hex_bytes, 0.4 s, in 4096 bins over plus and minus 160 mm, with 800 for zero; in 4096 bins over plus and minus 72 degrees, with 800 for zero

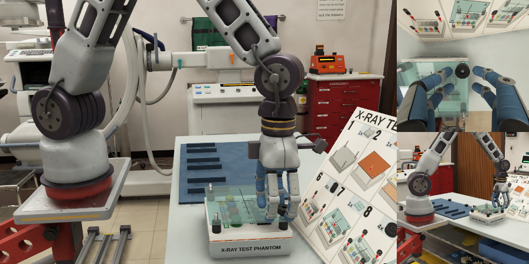R 139 305 557, 0 100 0, 5 0 -100, 37, tips 18 -27 147, 18 26 147, -18 26 147, -18 -26 146. Base. Camera 405, -1 26 97, 100 3 0

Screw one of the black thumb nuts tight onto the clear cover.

8518B27FE802805256B58800800800800800800800800800800800800800800800
